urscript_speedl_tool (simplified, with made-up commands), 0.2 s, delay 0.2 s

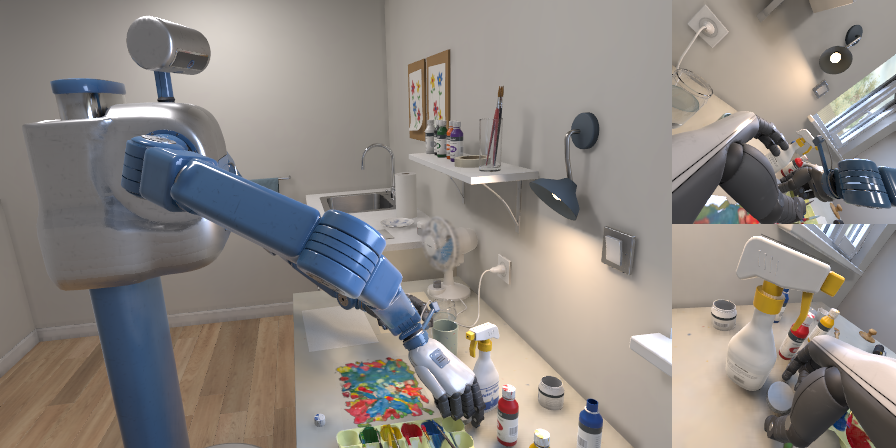R 251 733 923, 17 98 12, 58 0 -81, 46, tips 21 20 176, 22 112 178, 9 62 105, -14 57 94, -31 55 85. L 154 593 1121, 7 3 -100, -100 0 -7, 88, tips 21 -12 177, 33 -121 178, 9 -121 178, -14 -57 94, -30 -55 85. Camera 754, -2 26 97, 100 7 0

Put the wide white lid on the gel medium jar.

right: speedl(in_tool([0.002, 0.003, -0.005, 0.00, 0.00, 0.00]), a=5)
right: rq_move(178)
right: set_thumb([-0.001, 0.026, 0.002])
right: set_index([-0.005, -0.016, -0.003])
right: set_middle([0.000, 0.000, 0.000])
right: set_ring([0.000, 0.000, 0.000])
right: set_little([0.000, 0.000, 0.000])
left: speedl(in_tool([0.000, 0.000, 0.000, 0.00, 0.00, 0.00]), a=5)
left: rq_move(91)
left: set_thumb([0.000, 0.000, 0.000])
left: set_index([0.000, 0.000, 0.000])
left: set_middle([0.000, 0.000, 0.000])
left: set_ring([0.000, 0.000, 0.000])
left: set_little([0.000, 0.000, 0.000])
